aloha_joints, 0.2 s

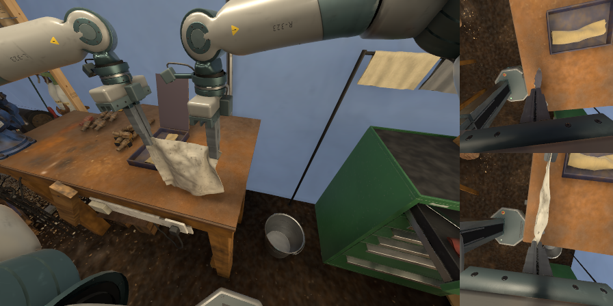R joints 124 -3 -99 95 -54 78 1, 437 148 299, -5 0 -100, 100 0 -5, 2. L joints 128 69 -105 120 -61 96 -37, 438 356 301, -5 -14 -99, 100 1 -5, 2. Torso joints 713. Base. Head 15 42. Camera 136 25 593, 71 19 -67, 26 -97 0
[2.237, 1.203, -1.835, 2.102, -1.063, 1.683, -0.638, 0.02, 2.163, -0.045, -1.727, 1.663, -0.939, 1.365, 0.021, 0.02, 0.713, 0.000, 0.000, 0.000, 0.261, 0.734]

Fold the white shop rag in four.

[2.255, 1.215, -1.869, 2.122, -0.941, 1.753, -0.610, 0.00, 2.118, -0.039, -1.684, 1.680, -0.830, 1.385, 0.035, 0.00, 0.712, 0.000, 0.000, 0.000, 0.260, 0.734]
